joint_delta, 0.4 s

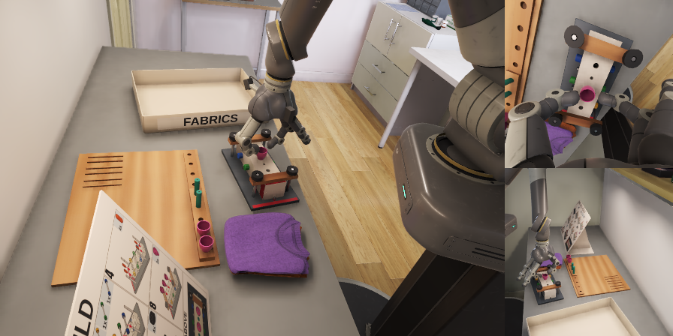R joints -25 37 -50 132 45 38 53, 438 -134 86, 3 -2 -100, -64 -77 0, 30, tips 0 -28 158, 30 123 158, 0 26 160, -30 123 158. Torso joints 771. Camera 367 574 588, 10 -77 -62, -96 -23 14

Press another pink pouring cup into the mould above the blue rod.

R408461454504427525555501t500500500i500501499m500500500r500501499
